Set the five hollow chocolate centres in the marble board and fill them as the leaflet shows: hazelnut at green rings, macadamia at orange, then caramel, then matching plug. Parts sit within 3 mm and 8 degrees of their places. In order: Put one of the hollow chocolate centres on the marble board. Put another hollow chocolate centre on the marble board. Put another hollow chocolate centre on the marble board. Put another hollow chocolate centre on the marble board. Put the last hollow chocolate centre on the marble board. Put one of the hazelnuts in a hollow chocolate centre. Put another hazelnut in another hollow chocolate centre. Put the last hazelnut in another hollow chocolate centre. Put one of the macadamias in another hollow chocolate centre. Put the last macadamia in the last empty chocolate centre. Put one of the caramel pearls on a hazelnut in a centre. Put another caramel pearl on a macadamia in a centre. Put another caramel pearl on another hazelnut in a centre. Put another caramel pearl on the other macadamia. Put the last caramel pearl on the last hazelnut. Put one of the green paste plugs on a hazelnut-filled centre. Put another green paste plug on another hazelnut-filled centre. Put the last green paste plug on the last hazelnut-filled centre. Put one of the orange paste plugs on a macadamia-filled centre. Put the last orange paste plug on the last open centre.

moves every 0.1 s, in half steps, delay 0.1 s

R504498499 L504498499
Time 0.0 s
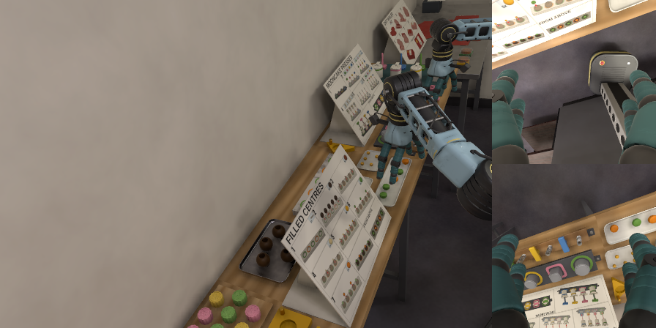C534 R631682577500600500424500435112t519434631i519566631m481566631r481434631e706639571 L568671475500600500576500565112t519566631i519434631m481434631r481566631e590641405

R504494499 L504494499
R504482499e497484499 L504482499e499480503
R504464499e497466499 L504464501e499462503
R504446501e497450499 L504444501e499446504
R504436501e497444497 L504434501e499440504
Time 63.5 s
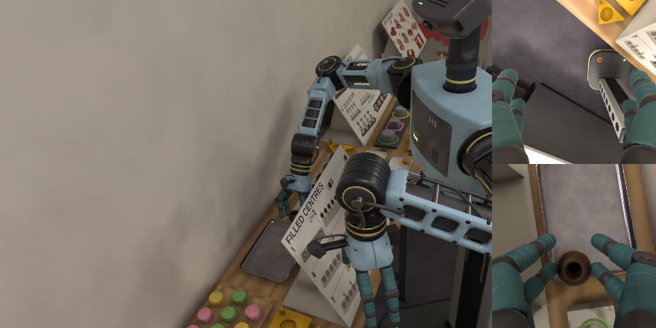C534 R494718497467586462424500566035t519474631i519526631m481527632r481473632e548646582 L522649366500600500490500600112t519566631i519434631m481434631r481566631e591619344

R546504618502540499500r500507498
R545506614502536499500m500494498
R539512599501528497500
R529522575499518498500m500493498
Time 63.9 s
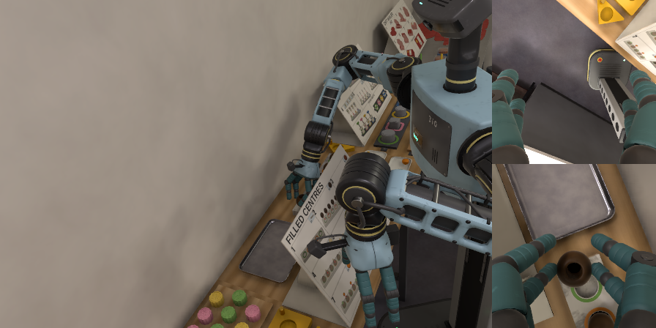C534 R501719516460586470440500580035t519474631i519526631m481527631r481473631e564644591 L522649366500600500490500600112t519566631i519434631m481434631r481566631e591619344

R520524548500510500500r500507498
hold
hold
Rm500492499r500508499
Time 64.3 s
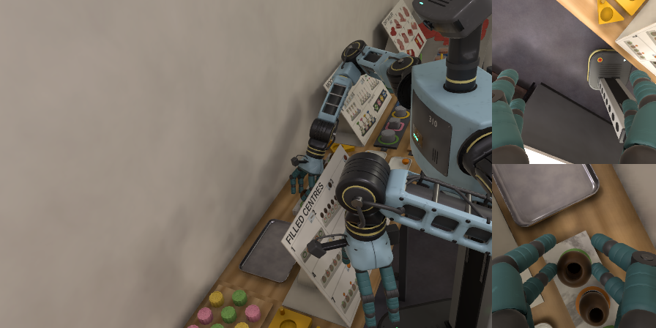C534 R503722522459586471443500582035t519474631i519526631m481527631r481473631e569643593 L522649366500600500490500600112t519566631i519434631m481434631r481566631e591619344

hold
hold
Rm500492498
Rr500509498
hold
R502498499m500492498
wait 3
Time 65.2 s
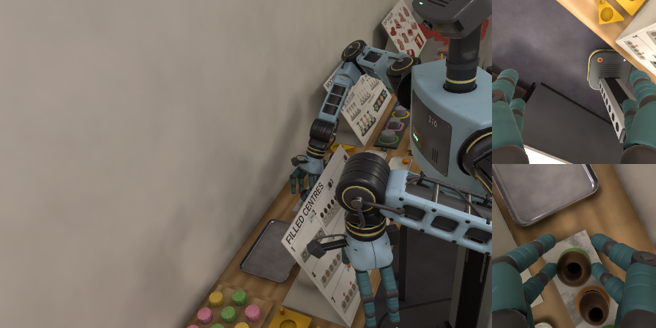C534 R503722522459586471443500582035t519474631i519526631m481527631r481473631e569643593 L522649366500600500490500600112t519566631i519434631m481434631r481566631e591619344

R503512501m500491498r500510497
R503524501
R503532501
R504530501
R503526501
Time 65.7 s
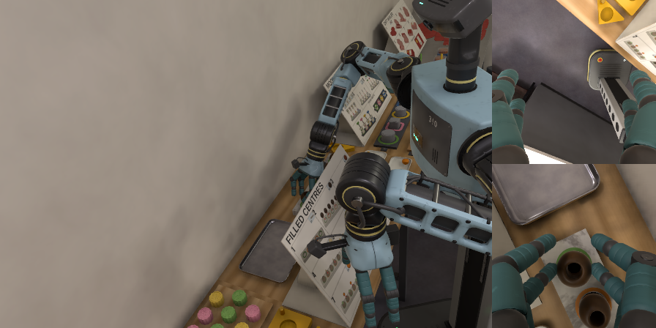C534 R503726522459586471443500582035t519474631i519526631m481527631r481474631e567644592 L522649366500600500490500600112t519566631i519434631m481434631r481566631e591619344

R503520501
R502512499m500490498r500510498
hold
R503502501
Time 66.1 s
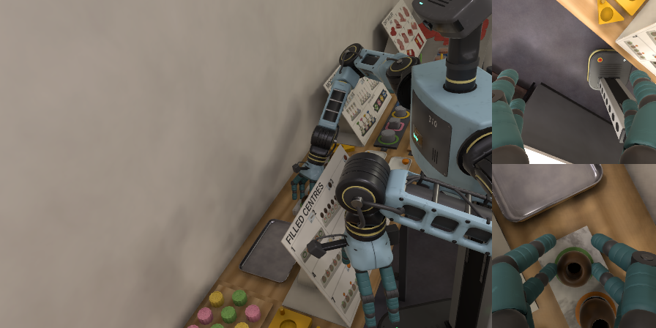C534 R503729522459586471443500582035t519474631i519526631m481527631r481474631e566645592 L522649366500600500490500600112t519566631i519434631m481434631r481566631e591619344

R503500501
Rr500511498
hold
Rt500488500i500512500m500502500r500498499
Ri500513500m500506500r500495499
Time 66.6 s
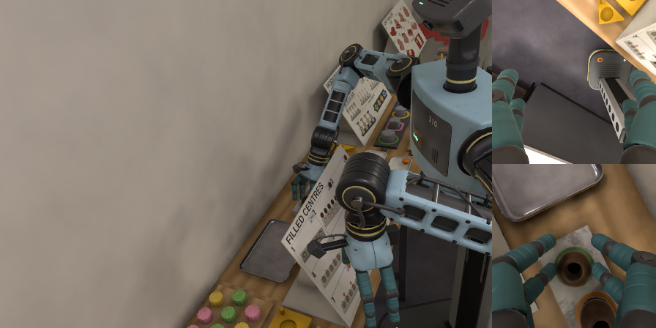C534 R503729522459586471443500582036t519474631i519526631m481527631r481474631e566645592 L522649366500600500490500600112t519566631i519434631m481434631r481566631e591619344

Rm500508500r500493499
Rm500508500r500492500
Rt500498500m500507500r500492501
Rm500505500
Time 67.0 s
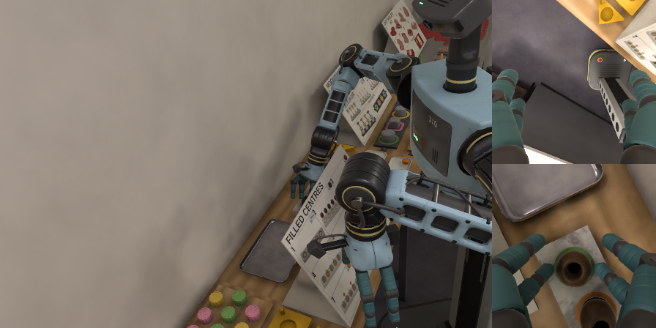C534 R503729522459586471443500582059t519462631i519538631m481534631r481466631e566645592 L522649366500600500490500600112t519566631i519434631m481434631r481566631e591619344

hold
Rm500502500r500498500
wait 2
R502480499t500512500i500488500m500488500r500512500
R503458501r500512500
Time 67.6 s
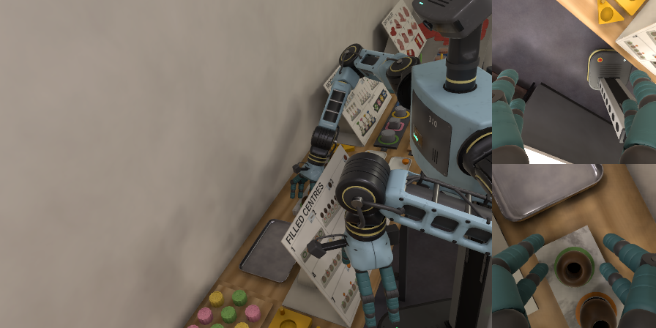C534 R503729522459586471443500582060t519462631i519538631m481538631r481462631e566645592 L522649366500600500490500600112t519566631i519434631m481434631r481566631e591619344

R503428508500504500500t500512500i500488500m500488500r500512500
R504410520500508500500t500512500i500487500m500488500r500513500
R508404544500516500500t500504499i500494499m500494499r500506499
R513408571499524498500t500512496i500482494m500482494r500518494
